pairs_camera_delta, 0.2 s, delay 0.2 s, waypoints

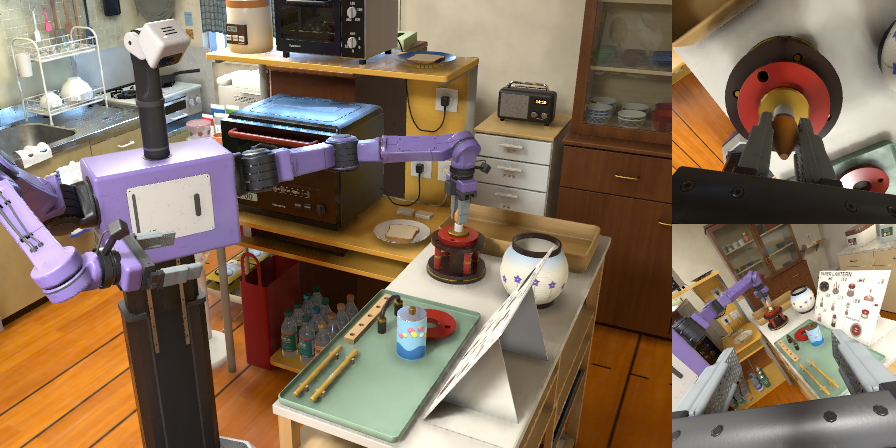R -277 54 1265, 77 -13 62, 58 53 -61, 94. L 354 -21 2037, 2 91 41, 36 38 -85, 25. Base. Camera 1000, -2 -91 -41

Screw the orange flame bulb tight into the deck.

R: position x=-1 y=+0 z=+0 | L: position x=+1 y=-1 z=+0 rotation rx=+0.6 ry=+50.6 rz=+23.3 grip=-25 | base forward=+0 left=+0 turn_left=+0.0
